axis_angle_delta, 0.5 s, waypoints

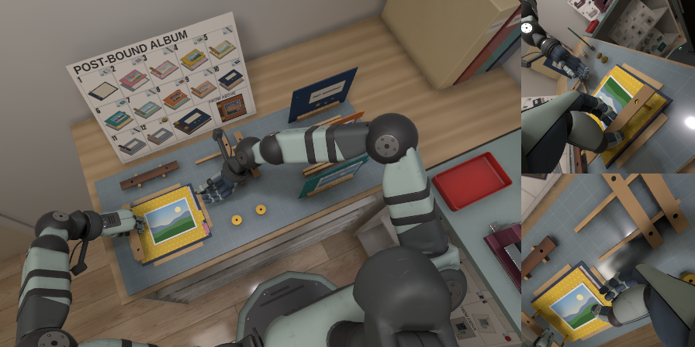R 475 133 87, -1 94 -34, 1 -34 -94, 18, tips 13 24 104, 18 54 105, 3 55 106, -10 55 102. L 457 330 65, 3 -1 -100, -1 100 -1, 16, tips 12 -26 104, 20 -54 105, 5 -55 105, -8 -36 48. Base. Camera 154 119 952, 33 -15 -93, -40 -92 1

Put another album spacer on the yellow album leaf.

right position: 0.0 0.0 0.0; gripper: 1.8; thumb: 0.0 0.0 0.0; index: 0.0 0.0 0.0; middle: 0.0 0.1 0.0; ring: 0.0 0.0 0.0
left position: 0.0 0.1 -0.5; rotation: 0.28 0.62 0.73 0.2; gripper: 0.2; thumb: 0.1 -0.6 -0.2; index: 0.0 0.3 -0.1; middle: 0.0 0.4 -0.1; ring: 0.0 0.0 0.0
base: 0.0 0.0 0.0
